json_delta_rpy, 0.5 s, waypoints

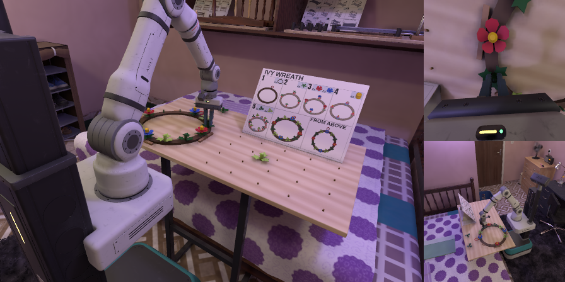R 557 26 53, 1 0 -100, -29 96 -1, 12. Base. Camera -304 -523 506, 75 46 -47, 54 -84 4

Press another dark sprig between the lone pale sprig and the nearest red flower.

{"arm": {"position": {"x": 0.2, "y": 0.0, "z": -0.9}, "rotation": {"roll": 0.0, "pitch": 0.1, "yaw": 0.0}, "grip": 0.23}, "base": {"forward": -0.2, "left": 0.0, "turn_left": 0.0}}
